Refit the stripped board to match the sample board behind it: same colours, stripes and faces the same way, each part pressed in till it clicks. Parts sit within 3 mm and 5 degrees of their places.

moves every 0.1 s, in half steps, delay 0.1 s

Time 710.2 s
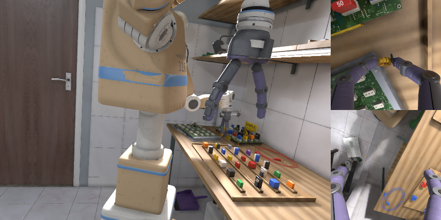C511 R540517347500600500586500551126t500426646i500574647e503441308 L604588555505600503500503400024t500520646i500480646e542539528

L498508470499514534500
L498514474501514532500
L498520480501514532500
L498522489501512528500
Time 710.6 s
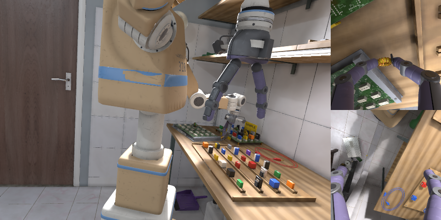C511 R540517347500600500586500551126t500426646i500574647e503441308 L603591549481598505489503401024t500520646i500480646e551534529

L500520494499510521500
L499514496500506511500
L499510497
L497508501
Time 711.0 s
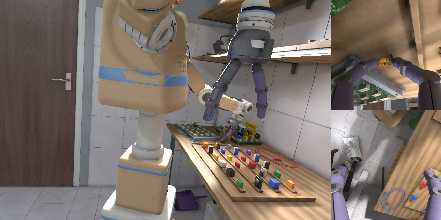C511 R540517347500600500586500551126t500426646i500574647e503441308 L603595547465593507482501402024t500520646i500480646e560527526

L497506501t500495498i500507498
Lt500498500i500502500
Lt500501500i500499500
Lt500504500i500497500
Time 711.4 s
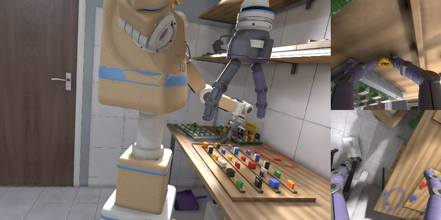C511 R540517347500600500586500551126t500426646i500574647e503441308 L603597547465593508481501402025t500520646i500479646e561527525

Lt500505500i500495500
Lt500512500i500489500
Lt500509500i500492500
hold
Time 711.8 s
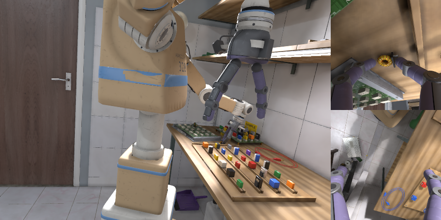C511 R540517347500600500586500551126t500426646i500574647e503441308 L603597547466594508481501402036t500526646i500474647e561527525

Li500498500
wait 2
L496490501
L496480499
L498470499
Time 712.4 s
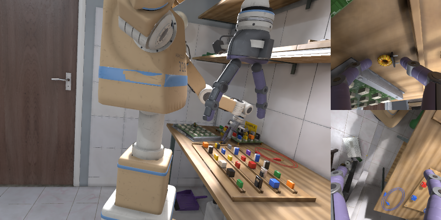C511 R540517347500600500586500551126t500426646i500574647e503441308 L603596547466594508481501402047t500532646i500468646e560527526

L497466501497496501500t500496500i500504500
L497472501497484503500i500505499
L497480501497470503500i500503500
L497490501496464505500t500497499i500504499
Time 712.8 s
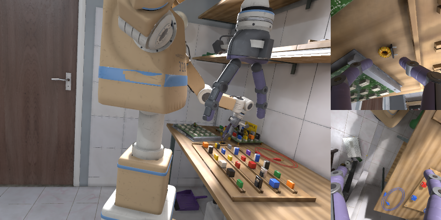C511 R540517347500600500586500551126t500426646i500574647e503441308 L603591547465593505486500401042t500530646i500471646e560527527

L497494503496464505500t500499500i500500501
L497496503496464505500
L497496503496462505500t500501501
L496496501494462504500
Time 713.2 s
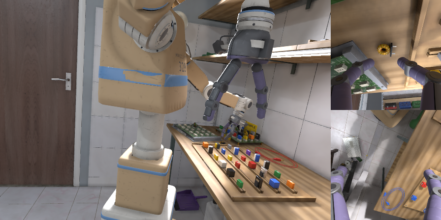C511 R540517347500600500586500551126t500426646i500574647e503441308 L603590548462592493512497401039t500528646i500472647e565521528

L496496501497462503500
L496496501497464503500
L496496501496464505500
L496496501496462505500
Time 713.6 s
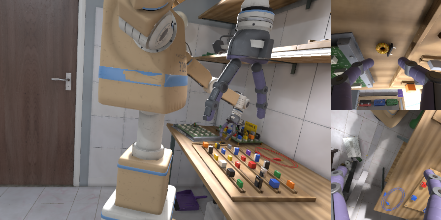C511 R540517347500600500586500551126t500426646i500574647e503441308 L603590547462590479539495408040t500529646i500472647e569514531

L496496501497462503500
L494496500495464502500
L493496502495464502500
L493496502496462505500e490502518
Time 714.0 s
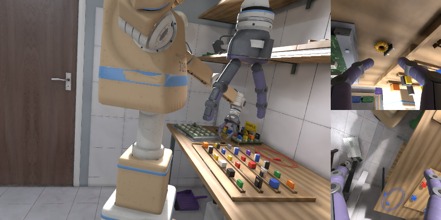C511 R540517347500600500586500551126t500426646i500574647e503441308 L603590547467588467563494422040t500529646i500472647e570509536

L494496500496462505500
L494496500496464505500
L494496500494464504500
L494496500494462504500
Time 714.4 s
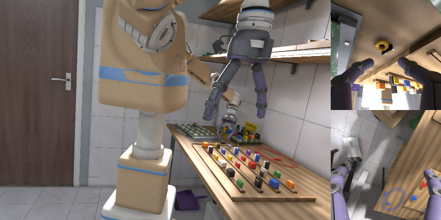C511 R540517347500600500586500551126t500426646i500574647e503441308 L602590547474586456582495442040t500529646i500472647e568510539

L494496500497462503500
L494494500497464503500
L492496497496464505500
L492496497496464505500
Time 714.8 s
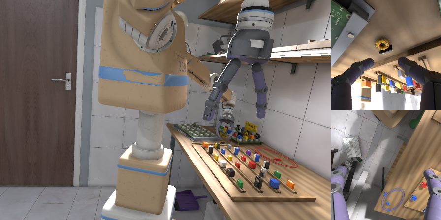C511 R540517347500600500586500551126t500426646i500574647e503441308 L602590547485584447594496467040t500529646i500472647e567511540

L494496498496464505500
L494496498496464505500
L492496497494466504500
L494496498497478503500
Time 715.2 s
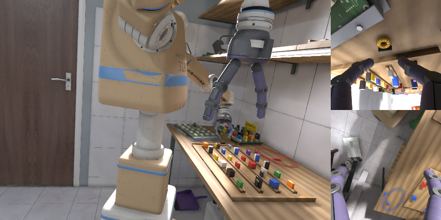C511 R540517347500600500586500551126t500426646i500574647e503441308 L602590547498582443600499494040t500529646i500472647e565513540

hold
hold
hold
hold
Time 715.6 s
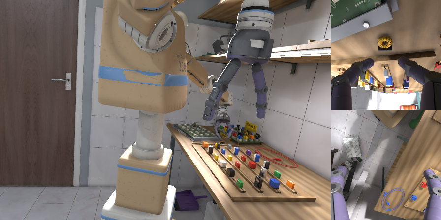C511 R540517347500600500586500551126t500426646i500574647e503441308 L602590547502581441600500504040t500529646i500472647e565514540

L496496499
L497494497
hold
L496496499
hold
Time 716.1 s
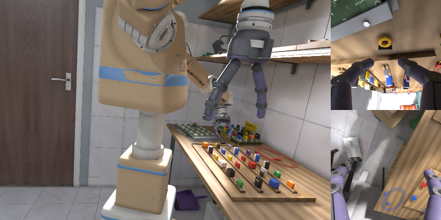C511 R540517347500600500586500551126t500426646i500574647e503441308 L602589547502581441600500504040t500529646i500472647e565514540

hold
L496512499501502498500t500499500i500501500
L496528499503506499500
L496534499
L498530499
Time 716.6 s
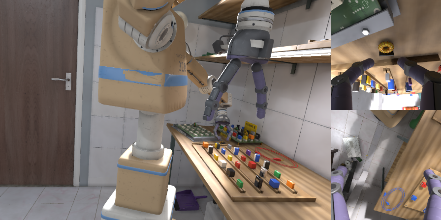C511 R540517347500600500586500551126t500426646i500574647e503441308 L601594547500581442600500501039t500528646i500473647e564515540

L498522499
L498512499
L498504499
hold
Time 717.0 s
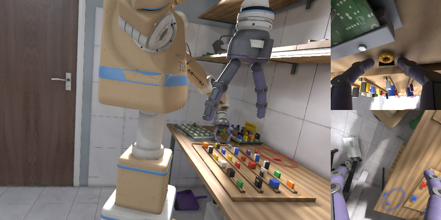C511 R540517347500600500586500551126t500426646i500574647e503441308 L601598547500581442600500501038t500528646i500473647e563515542

hold
Lt500493500i500506500
L498500499501500498500t500487500i500512500
hold
Lt500494500i500508500
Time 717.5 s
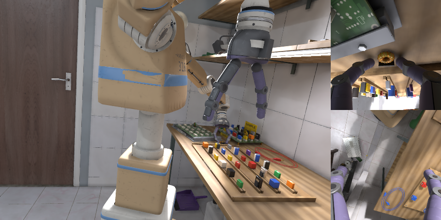C511 R540517347500600500586500551126t500426646i500574647e503441308 L601598547501582442600500501031t500522646i500475647e563515542

Lt500498500i500506500
Lt500496498i500506498
Lt500493497i500511496
Lt500490496i500515494
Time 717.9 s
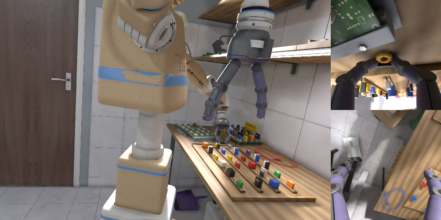C511 R540517347500600500586500551126t500426646i500574647e503441308 L601598547501582442600500501020t500516646i500479647e563515542

hold
L496494499
L496484499
L496472499t500493498i500511497
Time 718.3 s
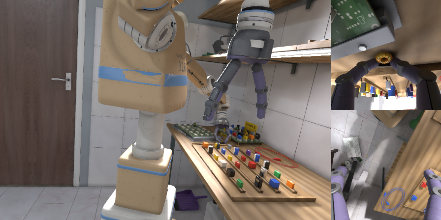C511 R540517347500600500586500551126t500426646i500574647e503441308 L601598547501582442600499501018t500515646i500481646e563516541

L496462499t500496499i500507498
L496452499e515480501
L497450497t500495498i500508498e518466508
L496464499t500494497i500510497
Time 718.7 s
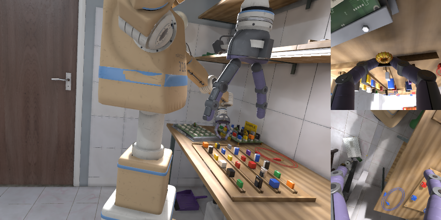C511 R540517347500600500586500551126t500426646i500574647e503441308 L601590547502582443600499501019t500516646i500480646e565514540

Lt500493497i500511497
L496494499t500494498i500510497
Lt500496499i500506498
hold
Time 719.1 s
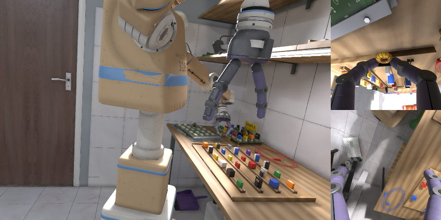C511 R540517347500600500586500551126t500426646i500574647e503441308 L601587547501582442600499501018t500515646i500480647e566511541

Le494522487
Le483544477
Li500507498e475554474
Lt500494498i500508498e474548478
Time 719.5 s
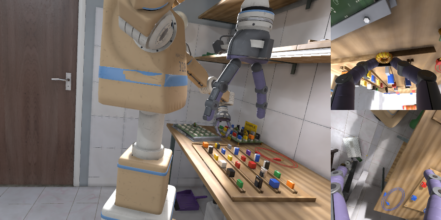C511 R540517347500600500586500551126t500426646i500574647e503441308 L602587547501582443600499501019t500516646i500480647e564515539

Lt500495498i500507498e473542480
Lt500496498i500506498e479534482
Li500507498e483528481
Lt500496499e487520483
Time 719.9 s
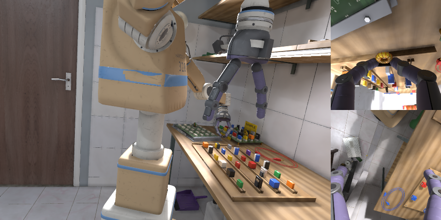C511 R540517347500600500586500551126t500426646i500574647e503441308 L601587547501582443600500501019t500516646i500480647e559525535

L498496499i500506498e491516484
L499496496503502497500e491516478
L503492491513510488500
L508490484521516482500
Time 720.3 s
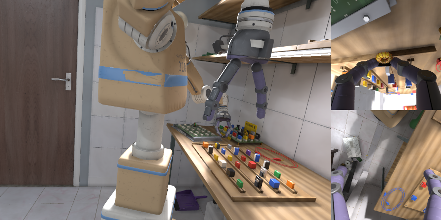C511 R540517347500600500586500551126t500426646i500574647e503441308 L602587547501583444600498499019t500516646i500480647e556529531

L509490480524518479500
L507490479524520479500
L507490479524520479500
L508490482524520479500
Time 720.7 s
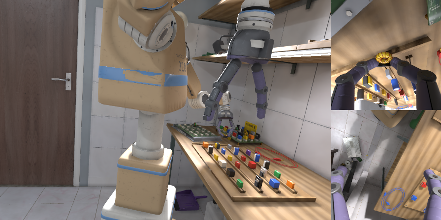C511 R540517347500600500586500551126t500426646i500574647e503441308 L604585543508591459598485484019t500516646i500480647e552535521

L508490482524520479500
L507492481524518481500
L505492480524518479500
L505492480522520478500
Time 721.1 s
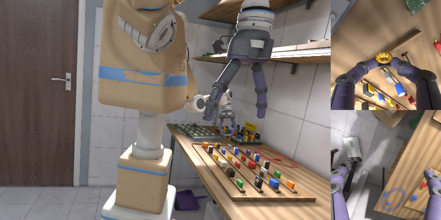C511 R540517347500600500586500551126t500426646i500574647e503441308 L606584540517595475591475467019t500516646i500480647e545540514

L505494480522520478500
L506494483524518479500
L504494482524518479500
L502496482524520481500
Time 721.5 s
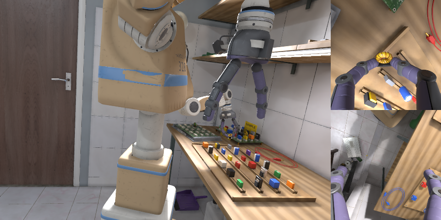C511 R540517347500600500586500551126t500426646i500574647e503441308 L608583536529595489581469450019t500516646i500480647e537544507

L502498482524520479500
L502498482524520479500
L500498481524518479500
L500498481522518478500
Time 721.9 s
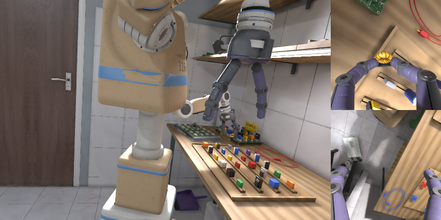C511 R540517347500600500586500551126t500426646i500574647e503441308 L609583532542591500568469433019t500516646i500480647e528546502

L498500480523520476500
L498500482524520479500
L498500482524520479500
L497502484524518479500e443502499
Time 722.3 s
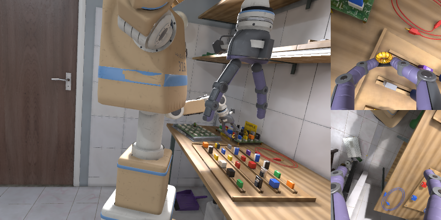C511 R540517346500600500586500551126t500426646i500574647e503441308 L609583528556583509552473419019t500516646i500480647e517548498

L498502482522518478500t500496498e442502509
L497502484525520477500t500495498i500507498e440502526
L496504482525520477500t500494497i500509497e444498527
L494506481524520479500t500493498i500510497e450496521
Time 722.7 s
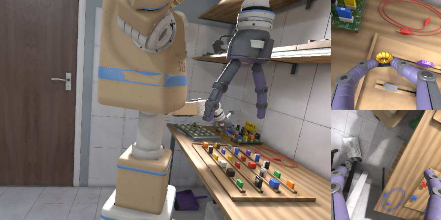C511 R540517346500600500586500551126t500426646i500574647e503441308 L610583525569571514537482409019t500515646i500480647e505548500

L494504481522520478500t500493497i500512496
L495504483522520478500t500496499i500508498
L495504483524520479500i500507498
L496504486521516482500i500506499
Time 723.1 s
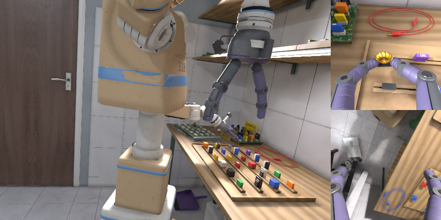C511 R540517346500600500586500551126t500426646i500574647e503441308 L609584520581557514521494403018t500515646i500480647e495547504

L496502494510508489500i500506498
hold
hold
L499498502500500500500
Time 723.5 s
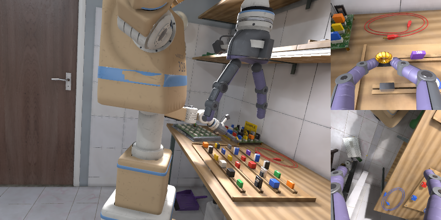C511 R540517346500600500586500551126t500426646i500574647e503441308 L609585519585550513516500401019t500515646i500480647e492546505

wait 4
L499500504
L501500504
hold
hold
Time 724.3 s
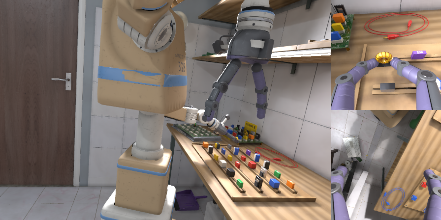C511 R540517346500600500586500551126t500426646i500574647e503441308 L609585519585550514516500401019t500515646i500480647e492546505

hold
L509500503
L523506506
L535514508500498500500
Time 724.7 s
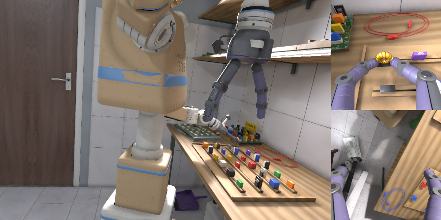C511 R540517346500600500586500551126t500426646i500574647e503441308 L611586519585551514516500401019t500515646i500480647e493547505

L537522509
L526524505
L508522503t500495498i500508498
L497516501i500507498
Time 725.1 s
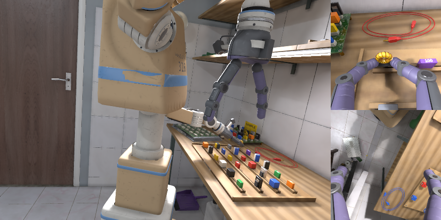C511 R540517346500600500586500551126t500426646i500574647e503441308 L617590520585550514517500401019t500515646i500480647e500548506

L497510501t500496498i500506498
L499508502
L499508502
Lt500496499
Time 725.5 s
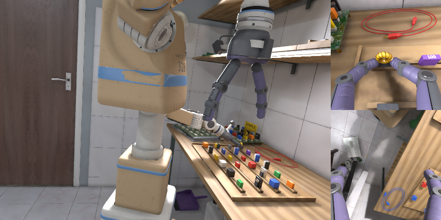C511 R540517346500600500586500551126t500426646i500574647e503441308 L617593520585550514517500401019t500515646i500480647e501548506

hold
hold
L497500501t500495498i500508498
L497502501t500496499i500506499
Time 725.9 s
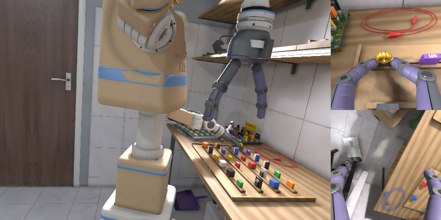C511 R540517346500600500586500551126t500426646i500574647e503441308 L617594520585551514517500401019t500516646i500480646e501548506

Lt500499500i500502500
Lt500501500i500499500
Lt500503500i500497500
Lt500505500i500495500
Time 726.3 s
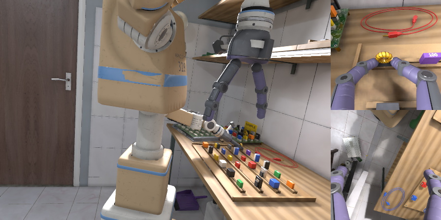C511 R540517346500600500586500551126t500426646i500574647e503441308 L617594520585551514517500401021t500517646i500479647e501548506

Lt500511500i500492500
Lt500509500i500495500
Lt500505500i500499500
L499496502
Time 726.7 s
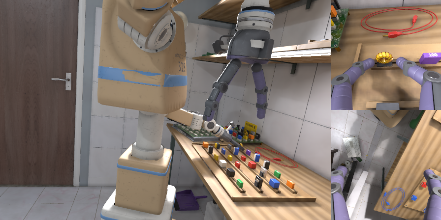C511 R540517346500600500586500551126t500426646i500574647e503441308 L617594520585551514517500401037t500527646i500473647e501548506

L499488502
L499476502499500502500t500501500i500499500
L499470502497500514500
L501468503495500528500
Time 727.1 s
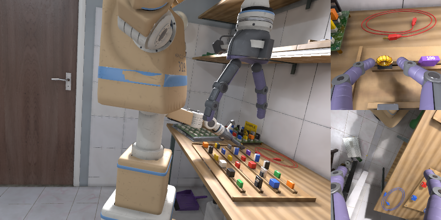C511 R540517346500600500586500551126t500426646i500574647e503441308 L617591520584552514517500401037t500527646i500474647e501548506

L503466503494500534500
L503466503496500537500
L503466503495502539500e564502518
L503466503493502538500e573498528
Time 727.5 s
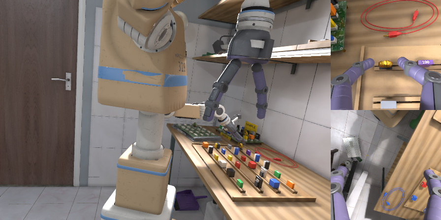C511 R540517346500600500586500551126t500426646i500574647e503441308 L617585521569571512516500401038t500528646i500473647e508549506

L504470506493502533500
L506474506495500528500
L504484506498500518500
hold
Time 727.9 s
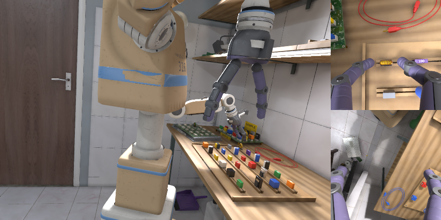C511 R540517346500600500586500551126t500426646i500574647e503441308 L618580521552585508516500401038t500528646i500473647e521548510

hold
hold
L497510501
L497526501
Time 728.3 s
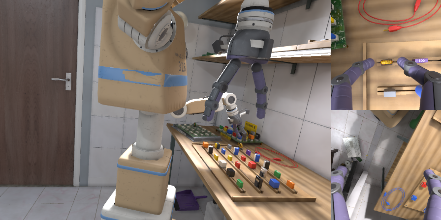C511 R540517347500600500586500551126t500426646i500574647e503441308 L618580521551586508515500401038t500528646i500473647e524548512

L497544501
L498554499
L497548501
L497530501
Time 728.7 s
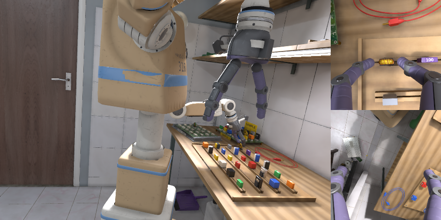C511 R540517346500600500586500551126t500426646i500574647e503441308 L618590521550586508515500401038t500528646i500473647e522548508

L497512501
L497502501
hold
Lt500493500i500507500
Lt500496499i500505499
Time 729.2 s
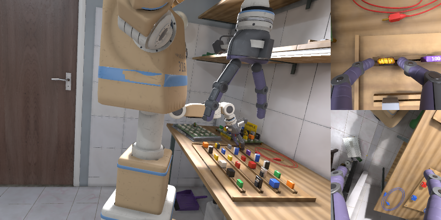C511 R540517346500600500586500551126t500426646i500574647e503441308 L618593521551586508515500401038t500528646i500473647e521548507

Lt500489497i500517495
Lt500495500i500506500
hold
Lt500495499i500508498
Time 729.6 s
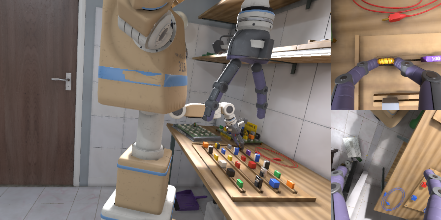C511 R540517346500600500586500551126t500426646i500574647e503441308 L618593521551586508515500401022t500520645i500482645e521548507

Lt500486493i500523489
Lt500477488i500535480
Li500532482
L499498502t500477490i500533483
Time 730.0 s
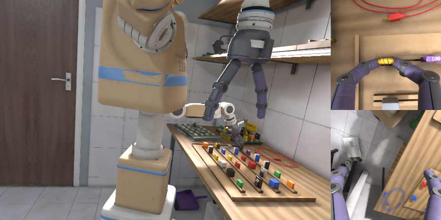C511 R540517346500600500586500551126t500426646i500574647e503441308 L618593521551586508515500401017t500518644i500484645e521548507

Lt500478490e507498481
L499494502
L498482499i500533482
L497466501
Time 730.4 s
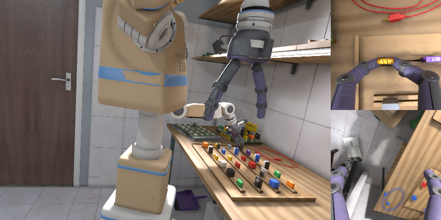C511 R540517346500600500586500551126t500426646i500574647e503441308 L618593521551586508515500401016t500517644i500484645e522548504

L497442503
L493430508
L482440521500498500500
L467458539500494500500
